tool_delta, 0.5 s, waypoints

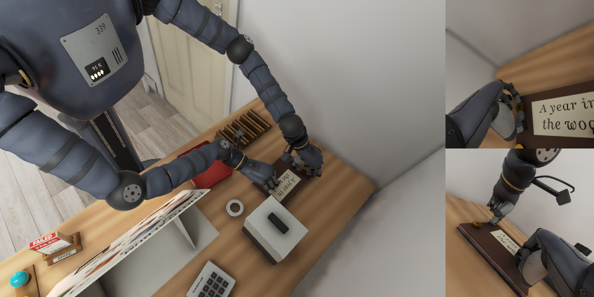R 192 722 351, 48 85 -21, 77 -52 -37, 0, tips 21 44 80, 17 51 125, 6 44 75, -10 40 66, -22 39 60. L 315 728 403, 0 100 1, -92 0 40, 7, tips 17 -31 107, 20 -62 108, 6 -44 63, -10 -41 57, -22 -41 52. Base. Camera 743, 3 82 57, 100 -3 0

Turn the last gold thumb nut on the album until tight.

R496491515503499500500t500500500i501494498m500500500r500500500l500500500 L501498503499500575493t503484491i501519489m500500500r500499499l500500500 B500500500
